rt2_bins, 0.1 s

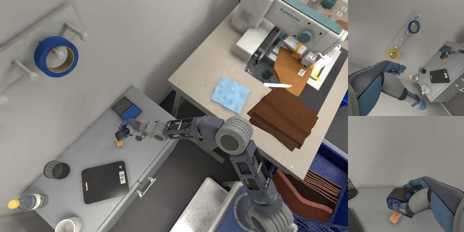R 882 -47 959, 29 70 -66, 92 -39 0, 26, tips 13 18 105, 22 56 105, 4 57 104, -10 58 102. L 567 196 1539, 0 0 -100, -100 0 0, 81, tips 13 10 103, 18 -89 104, 3 -89 105, -11 -90 102. Camera 605 51 1895, 14 -32 -94, -78 -61 9

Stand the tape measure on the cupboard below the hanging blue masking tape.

0 147 127 128 128 128 117 219 129 128 127 128 128 128 128 128 128 128 128 128 128 128 128 128 128 128 0 128 128 128 128 128 128 128 128 128 128 128 128
